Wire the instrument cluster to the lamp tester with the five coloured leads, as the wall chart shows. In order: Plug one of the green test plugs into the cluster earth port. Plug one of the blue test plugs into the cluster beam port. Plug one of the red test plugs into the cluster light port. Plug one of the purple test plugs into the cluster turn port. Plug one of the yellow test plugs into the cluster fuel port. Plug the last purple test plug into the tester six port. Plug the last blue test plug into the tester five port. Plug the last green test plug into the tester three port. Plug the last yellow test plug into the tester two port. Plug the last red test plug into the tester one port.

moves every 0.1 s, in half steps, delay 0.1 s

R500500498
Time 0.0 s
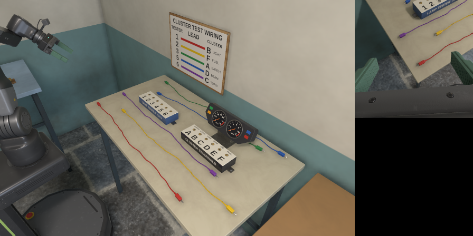C538 R365619529573568508516495401110e330537444

B500498500
B500493500
B501485500
B501478500
B501471500
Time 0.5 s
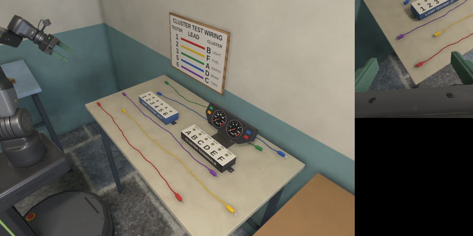C538 R368619527573568508516495401110e332537442

B501464501
B501458501
B501452500
B502447500
B502443501
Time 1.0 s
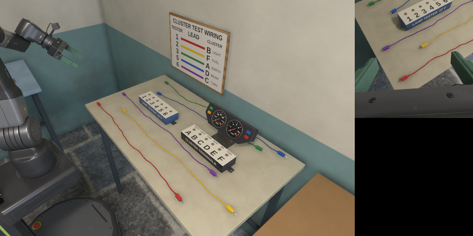C538 R385619511573568508516495401110e348537428

B502439501
B502436501
B502433501
B502431501
B503430500
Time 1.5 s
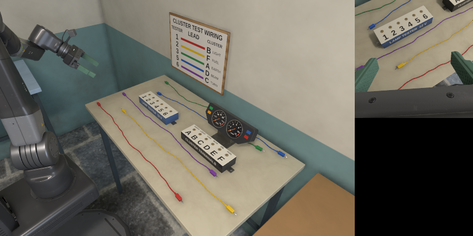C538 R411619488573568509516495401110e373537406

B503430500
B502430501
B502431501
B502433501
B502436501
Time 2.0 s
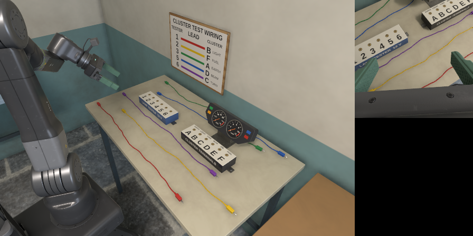C538 R440619463573568509516495401110e403537380

B502439501
B502443500
B502448500
B502453501
B501459501
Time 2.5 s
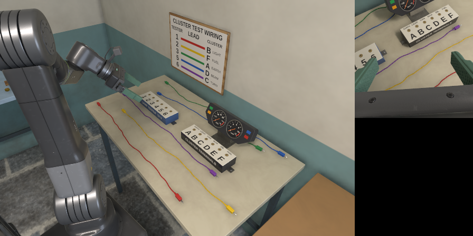C538 R464619442573568509517495402110e428537359

B501465500
B501471500
B501478500
B500486500
B500493500
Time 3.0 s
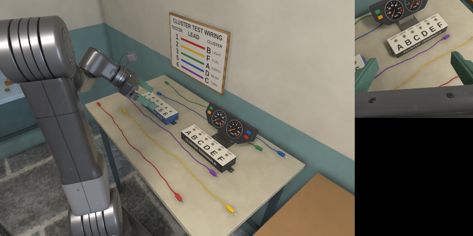C538 R477619431572568509517495402110e441537347

hold
hold
hold
hold
R507500498501500502460
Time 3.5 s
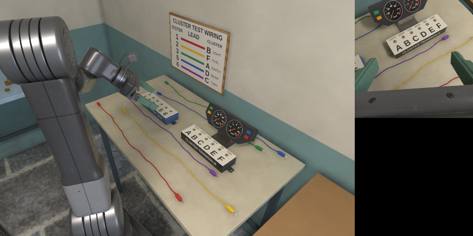C538 R477619431573568509517495402110e443537346

R530508497506504510460
R557518494512508518460
R580524494516510525500
R593526493519512530460
R597528492521514532460
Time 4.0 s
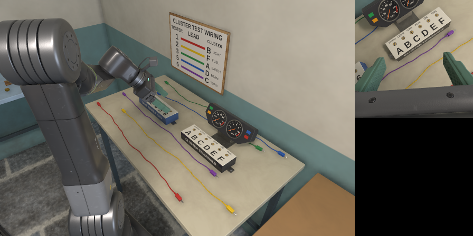C538 R491624430562578512510507401076e445537343

R597528492519516532460
R597528494519516532465
R597530494516518533500
R597528492514518533500
R598528494514518533500
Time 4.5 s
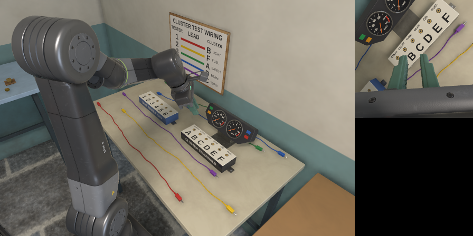C538 R518632428537591518489524403018e450538347

R597528494512518532500
R595530493512518534500
R595528491510518534500
R595528491508518533500
R593528493508518533500
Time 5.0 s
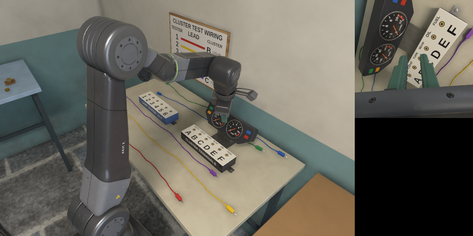C538 R545640426510596525465527410018e469543361

R593528493508518535500
R593528493506518534500
R593528493504518534500
R590532494504518534500
R588538496502518533500
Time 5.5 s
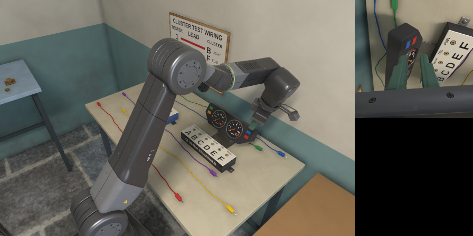C538 R571648425483594531442516420018e498558371

R576552503501518535500
R561568513500516531500
R540584523499508518500
R520590528
R508576525
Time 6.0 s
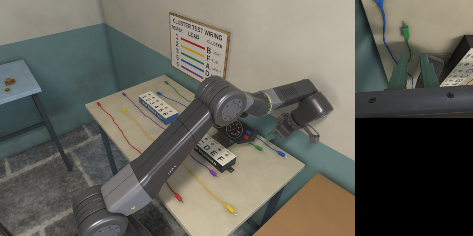C538 R588667428463587534431499428018e524585377

R503556519
R499530512
R497508503
hold
hold
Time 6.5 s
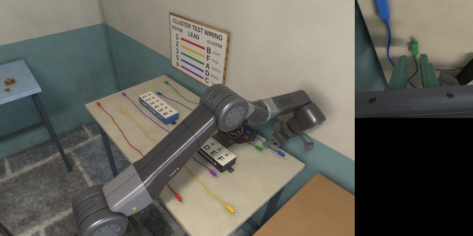C538 R589678431464587534431500428018e528593381

R498498500500502500500
hold
R493506504
R483522510
R480532515
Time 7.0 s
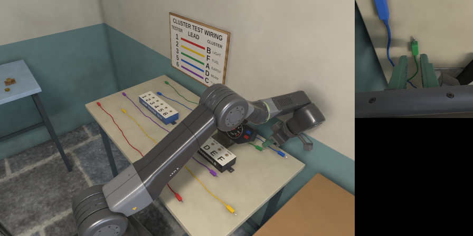C538 R588679432464587535430500428018e528593381

R482530514500502500500
R483526510
R485524511
R490518508
R495506503
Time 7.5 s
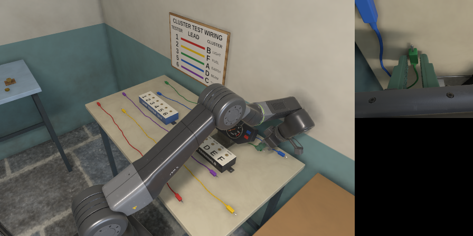C538 R584688435464587535430499429018e527594384

hold
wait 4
R496496499
hold
hold
hold
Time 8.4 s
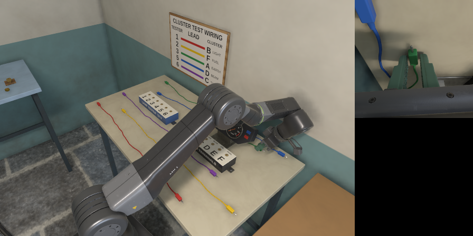C538 R584688435464587535430499429018e527594384

R498498500500500500497
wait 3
R498498501500500498497
hold
R496498499500500500497
hold
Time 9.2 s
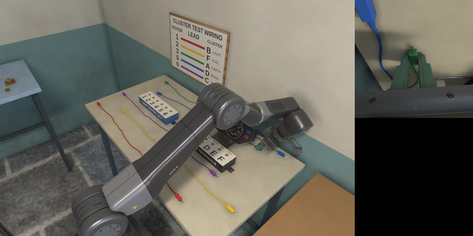C538 R584688436465587535430500429012e527594384

R509498488
R531498469
R544500456500506498500
R544500458497516495500
R531500469490520489500
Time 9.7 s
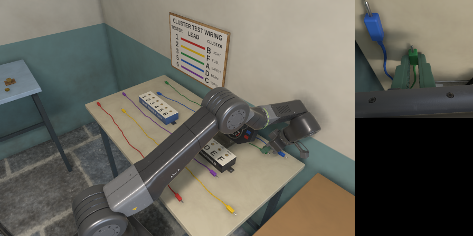C538 R590688430465587536428500430012e530596381

R514502485482516483500
R501502496474510479500
R498504500471504478500
R498508500471500478500
R498510500471500478500
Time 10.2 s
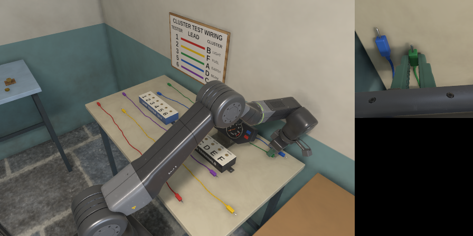C538 R594688426484596522421501439012e525590383

R498510500471500478500
R498510500472500479500
R498510500479500484500
R498510500489500493500
hold
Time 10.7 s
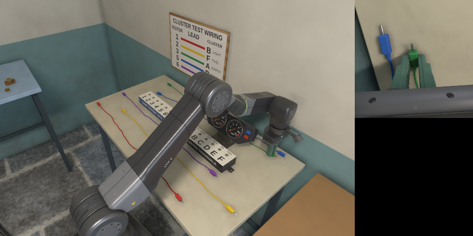C538 R595688425502600498421501439012e519588390

hold
hold
hold
R496502501
R494474499
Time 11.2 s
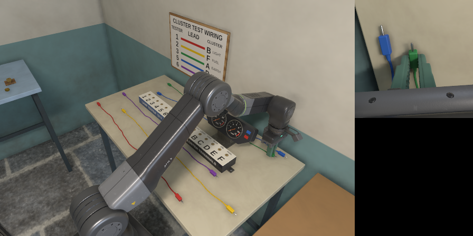C538 R595688425503600496421500439012e519588390

R490440498
R488406497500500498500
R482394499501504496500
R466396512507524489500
R450406524515544483500
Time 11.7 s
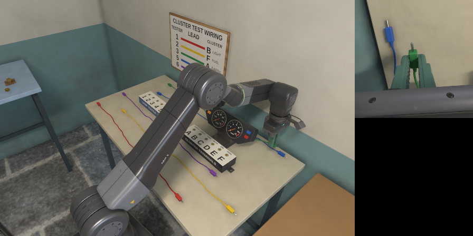C538 R592671425504600497420502440012e513579387

R437416536520552478500
R429426542524554479500
R424438549526554480500
R419452552527554482500
R415468559531552483500
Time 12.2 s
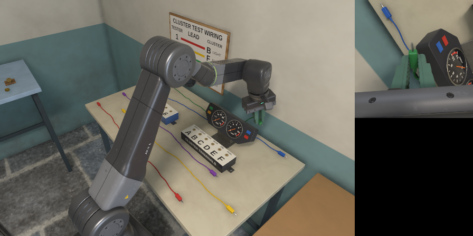C538 R575649435525596509404526486012e490558380

R412482560535552486500
R412490562536552487500
R412494562538550487500
R415500559540546490500
R421504552539542491500
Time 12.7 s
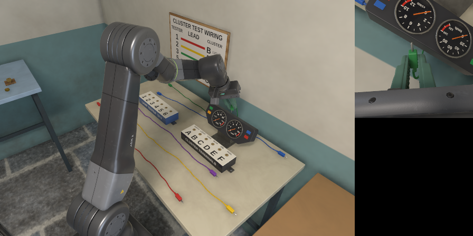C538 R552644452546586522416535541012e472550379

R430516540536538495500
R439530528534532494500
R451542512532528496500
R460548502532526498500
R468552496532524498500
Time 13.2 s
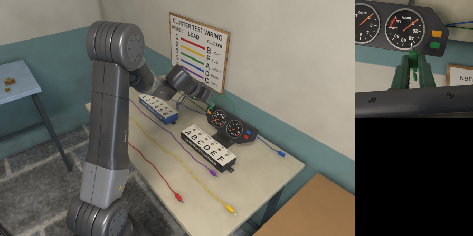C538 R533650463560574530438520576012e465550382

R474558496530522497500
R484568496525518498500
R494576499521512499500
R500568500
R501548502
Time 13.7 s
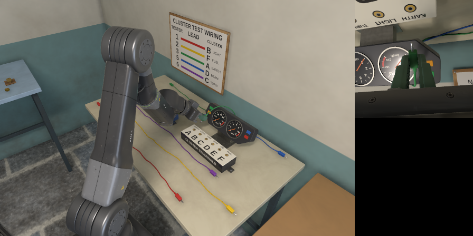C538 R527668462568565535453501588012e471557392

R493520496
R482498489
R481488487
R480490489
R482494489
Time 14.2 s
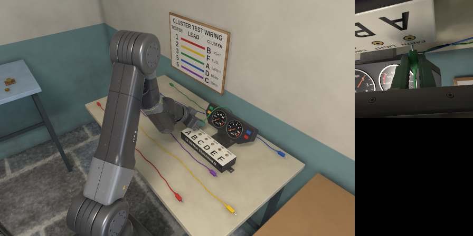C538 R525674461568564536454500589012e472559395

R482496489
R481496487
R483498487
R488498491
R495498495
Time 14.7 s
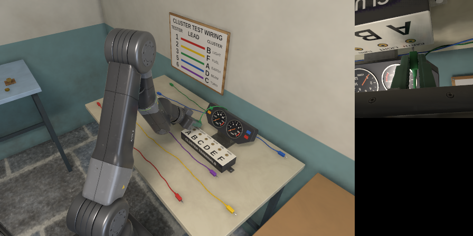C538 R521673459568564536453500589013e470558393

R500494498
R504490501
R502478499
R495470495
R479470486
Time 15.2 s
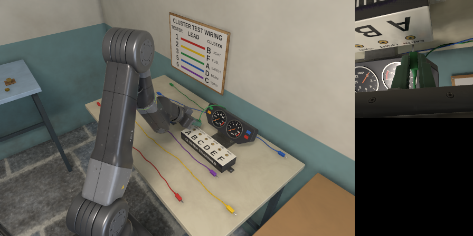C538 R521671459568564536453500589012e469556392

R468478481
R471494484
R482506489
R491508494
hold
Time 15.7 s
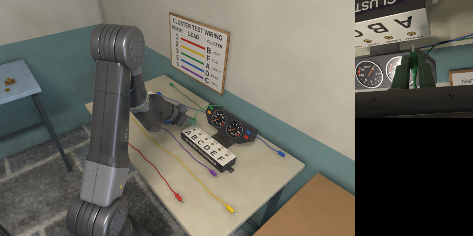C538 R515668456568564536454500589012e464553388

hold
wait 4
R500500498
hold
hold
hold
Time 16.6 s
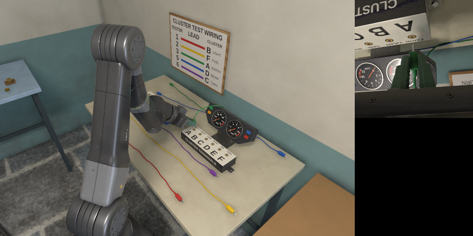C538 R515668456568564536454500589012e464553389

R499498498500500498494
R500498498500500500494
R501506496499502506494
R501514496496502509500
R499516498
R498514500
